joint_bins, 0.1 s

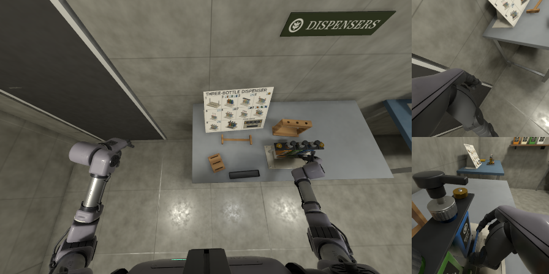R joints -6 32 62 -12 -37 127, 397 -637 58, 54 3 -84, -12 -99 -11, 30, tips 14 14 124, 23 73 125, 5 45 62, -12 43 56, -28 40 51. L joints -6 35 122 29 -89 -2, 394 404 240, -22 22 -95, -92 26 28, 96, tips 15 12 123, 26 -105 124, 5 -106 125, -16 -106 122, -40 -102 103. Torso joints 729. Base. Camera 216 -1 916, 36 -1 -93, -3 -100 0

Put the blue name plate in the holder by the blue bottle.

129 126 123 116 134 138 39 128 128 128 128 128 128 128 128 128 128 128 128 128 128 128 128 128 128 128 128 128 255 128 128 128 128 128 128 128 128 128 128 128 128 128 128 128 128 128 128 128
